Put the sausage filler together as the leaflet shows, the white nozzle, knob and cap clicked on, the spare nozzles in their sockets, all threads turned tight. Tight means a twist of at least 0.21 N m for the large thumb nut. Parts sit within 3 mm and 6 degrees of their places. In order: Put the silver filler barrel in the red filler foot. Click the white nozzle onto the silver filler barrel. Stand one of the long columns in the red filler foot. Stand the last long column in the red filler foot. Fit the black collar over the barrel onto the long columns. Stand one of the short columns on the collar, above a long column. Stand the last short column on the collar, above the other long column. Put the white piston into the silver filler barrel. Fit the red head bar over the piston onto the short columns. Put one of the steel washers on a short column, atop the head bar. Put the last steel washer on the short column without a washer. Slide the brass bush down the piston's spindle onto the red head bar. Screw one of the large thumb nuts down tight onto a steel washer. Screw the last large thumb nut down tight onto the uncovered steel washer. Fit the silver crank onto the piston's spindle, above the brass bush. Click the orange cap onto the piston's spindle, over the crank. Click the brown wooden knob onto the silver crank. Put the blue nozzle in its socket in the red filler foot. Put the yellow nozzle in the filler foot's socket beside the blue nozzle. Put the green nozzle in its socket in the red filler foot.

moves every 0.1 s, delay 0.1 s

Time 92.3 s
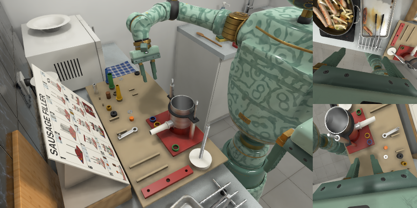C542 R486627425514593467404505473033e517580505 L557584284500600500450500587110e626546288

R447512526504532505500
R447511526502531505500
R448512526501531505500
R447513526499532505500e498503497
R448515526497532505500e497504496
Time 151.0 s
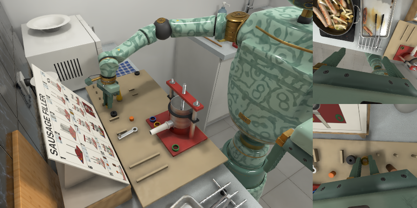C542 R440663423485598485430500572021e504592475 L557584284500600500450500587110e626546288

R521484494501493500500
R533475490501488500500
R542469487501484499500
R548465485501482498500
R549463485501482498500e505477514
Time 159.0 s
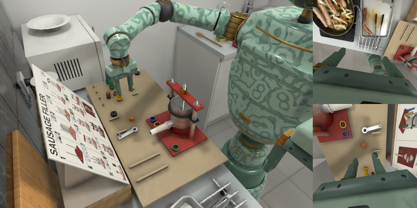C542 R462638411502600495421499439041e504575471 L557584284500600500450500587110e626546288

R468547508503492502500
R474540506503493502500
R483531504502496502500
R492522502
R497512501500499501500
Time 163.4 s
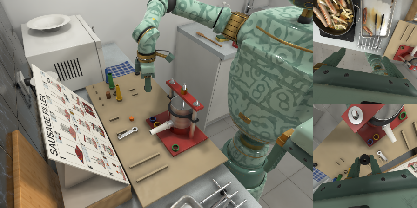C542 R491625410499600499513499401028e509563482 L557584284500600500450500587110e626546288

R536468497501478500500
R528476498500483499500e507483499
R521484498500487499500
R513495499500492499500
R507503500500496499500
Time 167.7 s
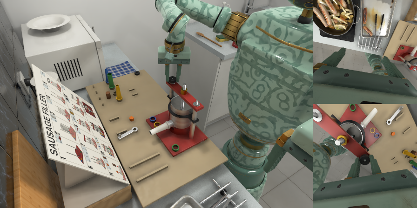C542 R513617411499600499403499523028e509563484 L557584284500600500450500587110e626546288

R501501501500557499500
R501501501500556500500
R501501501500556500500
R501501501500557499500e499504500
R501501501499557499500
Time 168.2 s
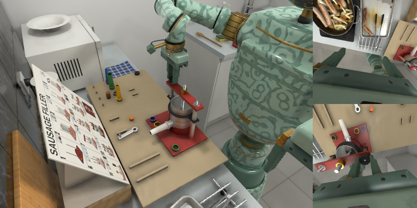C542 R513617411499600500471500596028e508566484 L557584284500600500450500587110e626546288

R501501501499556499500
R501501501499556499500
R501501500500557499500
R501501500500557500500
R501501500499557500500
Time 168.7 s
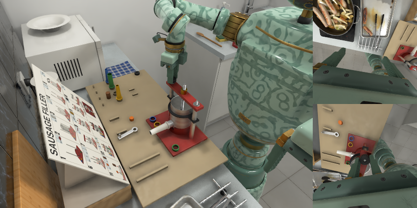C542 R513617411499600500568500573028e507570483 L557584284500600500450500587110e626546288

R501501500499557499500
R501501501499555500500
R501501501499547500500
R501501500500537500500
R501501500500521500500
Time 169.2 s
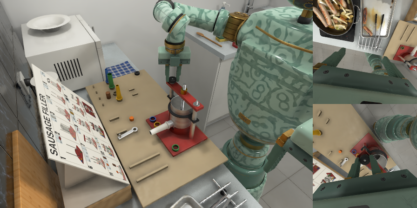C542 R513617411500600500599500488028e506575483 L557584284500600500450500587110e626546288

hold
hold
R500500500
hold
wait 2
R501500500500500500510
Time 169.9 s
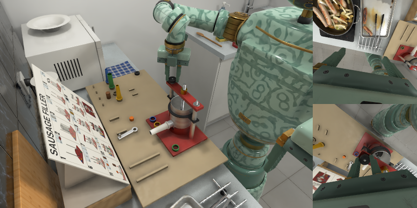C542 R514617411500600500597500476028e506575483 L557584284500600500450500587110e626546288

hold
hold
R500499500
R500499500500499500500
R500499500500490500500
R501499500500476499500
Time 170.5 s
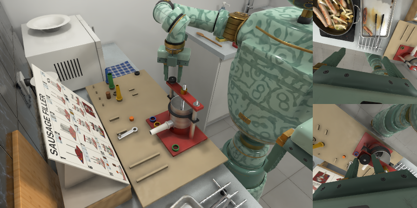C542 R513617411500600500598500482038e506575483 L557584284500600500450500587110e626546288

R501499501500462499500
R500500501500452500500
R500500500500447501500
R500499500500446500500
R501499500500446500500
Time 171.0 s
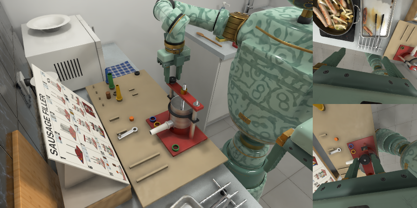C542 R513617411500600500583500555038e507572483 L557584284500600500450500587110e626546288

R501499500500446500500
R501500501500445500500
R500500501500445500500
R500500500499446500500
R500499500499446500500
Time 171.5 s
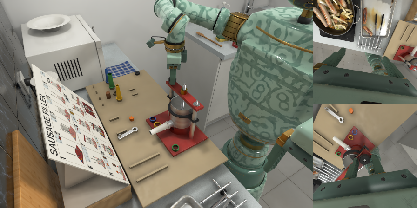C542 R514617411500600500497500600038e508568484 L557584284500600500450500587110e626546288

R500499500500446500500
R501499501500446500500e503490501
R501499500500446500500
R501500500500446500500
R500500500499446500500
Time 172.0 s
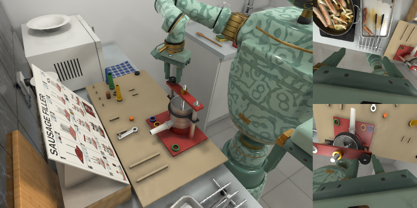C542 R514617411500600500409500542038e509564484 L557584284500600500450500587110e626547288

R500500501499445500500
R500499500500446500500
R500499500500446501500
R501499500500446500500
R501500500500446500500
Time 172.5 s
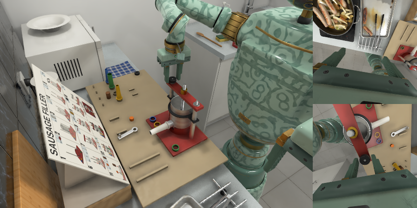C542 R513617411500600500417500445038e510561484 L557584284500600500450500587110e626547288

R500500500500446500500
R500500501500446500500
R500499501500445500500
R501499500500445500500e503491500
R501499500500446500500
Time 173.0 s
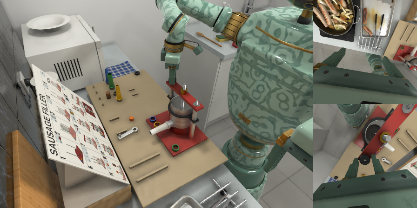C542 R513617411500600500503500400038e511559484 L557584284500600500450500587110e626547288

R500500500500446500500
R500500500500453500500
R500500500500463500462
R500499501500478500500
R501499500500491500500
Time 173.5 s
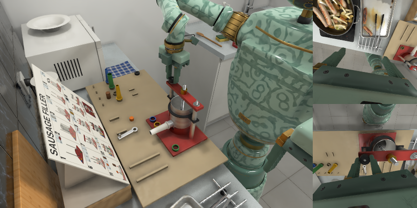C542 R513617411500600500569500428028e511557484 L556584284500600500450500587110e626547288

hold
R501499500500501500500
R501499500500512500500
R501499500500525500500
R501499500500538500500
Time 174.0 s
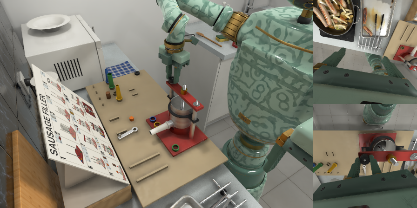C542 R513617411500600500558500419028e511557484 L556584284500600500450500587110e626546288

R501499500500548500500
R501499500500553500500
R501499500500555500500
R501499500500555500500
R501499500500554500500
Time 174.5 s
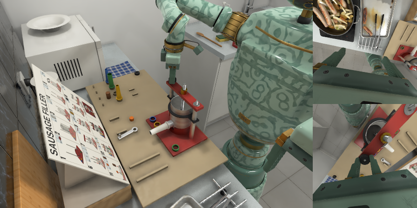C542 R513617411500600500467500406028e510560484 L557584284500600500450500587110e626546288

R501499500500554500500e499503500
R501499500500554500500
R501499500500554500500
R501499500500555500500
R501499500500555500500
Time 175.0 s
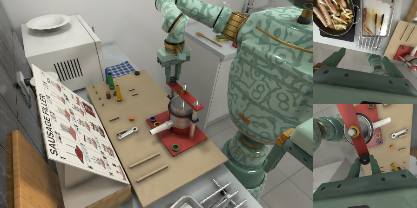C542 R513617411500600500402500478028e509562484 L557584284500600500450500587110e626547288

R501499500500554500500
R501499500500554500500e499503500
R501499500500555500500
R501499500500555500500
R501499500500554500500
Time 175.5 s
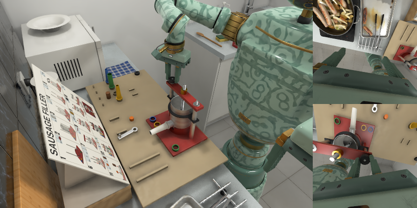C542 R513617411500600500430500571028e509565484 L556584284500600500450500587110e626546288

R501499500500554500500
R500499500500554500500
R500499500500555500500
R500499500500555500500
R500499500500554500500e499504500
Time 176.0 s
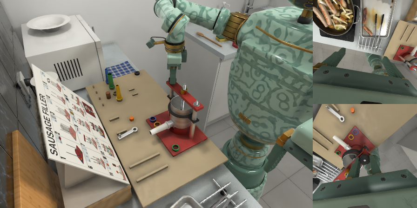C542 R513617411500600500524500597028e508569484 L557584284500600500450500587110e626546288

R500499500500554500500
R500499500500554500500
R500499500500555500500
R501499500500554500500
R501499500500554500500
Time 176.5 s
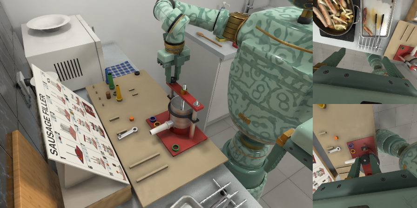C542 R513617411500600500595500532028e507573483 L557584284500600500450500587110e626547288

R501499500500547500500
R501499500500537500500
R501499500500523500500
R501499500500509500500
hold
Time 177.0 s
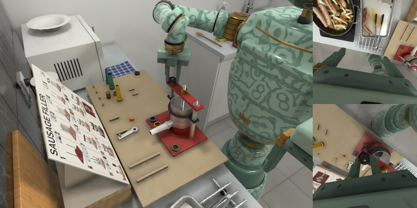C542 R514617411500600500597500475028e506576483 L556584284500600500450500587110e626547288

hold
R501499500500500500510
hold
hold
hold
R500500501500495500500
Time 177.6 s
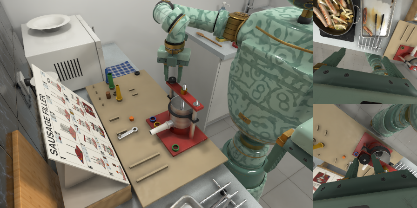C542 R514617411500600500597500475038e506576483 L557584284500600500450500587110e626547288

R500500501500482500500
R500500500500468500500
R501499500500456500500
R501500500500449500500
R500499500500447500500e502490501
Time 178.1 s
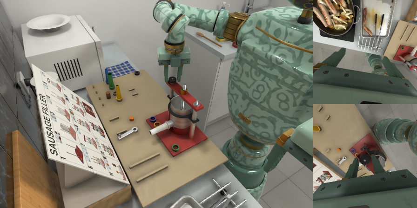C542 R514617411500600500596500528038e507573483 L557584284500600500450500587110e626547288

R500499501500446500500
R501499501500446500500
R501500500500446500500
R500500500500445500500
R500500500499445500500
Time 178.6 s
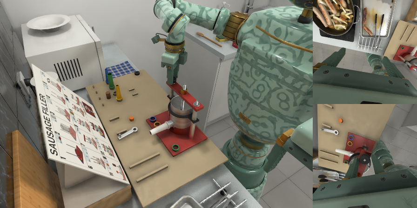C542 R514617411500600500527499596038e508569483 L557584284500600500450500587110e626546288

R501499501499446500500
R500499500500446501500
R500500500500446501500
R500499500500446500500e503490501
R500499501500446500500
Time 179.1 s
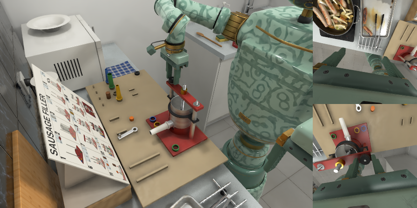C542 R513617411500600500433500574038e509565484 L557584284500600500450500587110e626546288

R501499500500446500500
R501500500500446500500
R500500500500445500500
R500499500500445500500
R500499500500446500500
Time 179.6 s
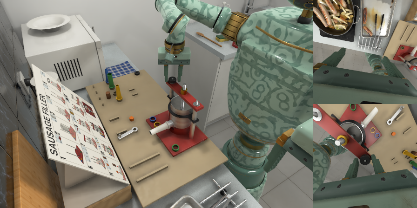C542 R513617411500600500402500482038e510562484 L557584284500600500450500587110e626546288

R501500500500446500500
R501500501500446500500
R500499501500446500500
R500499500500445500500
R501500500500446500500
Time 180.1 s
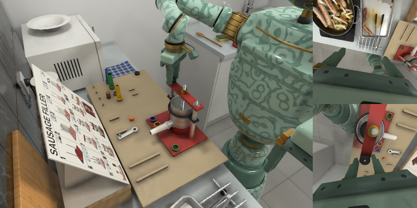C542 R513617411500600500463500407038e510560484 L557584284500600500450500587110e626546288

R501500500500446500500
R500499500500446500500e503492500
R500499500500449500500
R501499501500458500500
R500500501500469500462
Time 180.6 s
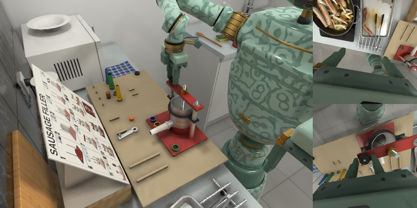C542 R513617411500600500556500417038e511557484 L557584284500600500450500587110e626547288

R500500500500484500500
hold
hold
R501499500500506500500
R501499500500518500500
